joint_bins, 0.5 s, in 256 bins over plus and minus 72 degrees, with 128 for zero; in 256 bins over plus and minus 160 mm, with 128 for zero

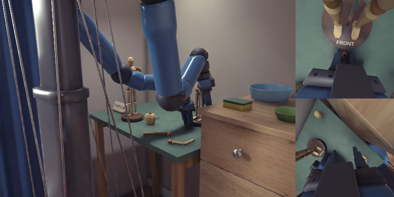R joints -10 11 108 -9 -108 59, 523 -172 164, 21 -11 -97, -79 -61 -10, 51. L joints -25 30 53 -2 -67 8, 607 -26 19, 25 -8 -97, -30 -95 0, 25. Torso joints 705. Base. Camera -583 -714 474, 76 61 -23, 63 -78 -2

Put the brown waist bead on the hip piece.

128 128 128 128 128 128 139 128 128 152 127 103 129 1 128 128 128 128
